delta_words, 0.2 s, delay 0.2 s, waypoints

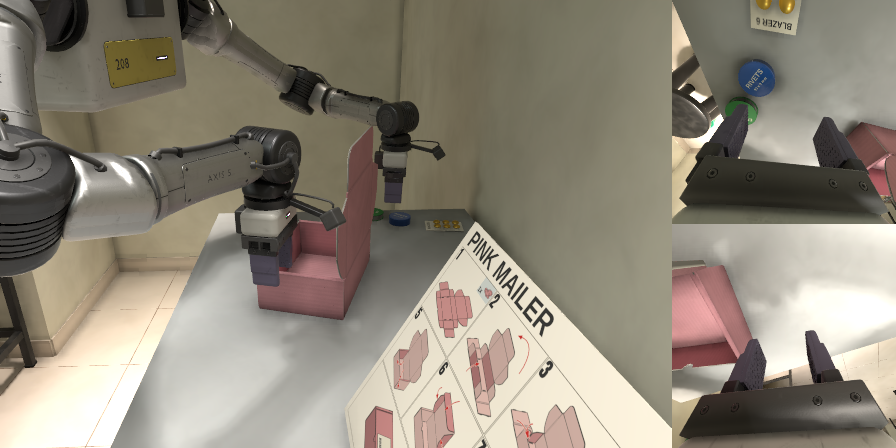R -95 347 663, 0 100 0, -22 0 -98, 50. L 136 385 1125, -1 100 0, -15 0 -99, 80. Base. Camera 483, 0 38 92, 100 0 0

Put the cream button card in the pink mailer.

R near 1 L right 99 down 10 away 13 ccw 2 tipright 1 B500500500
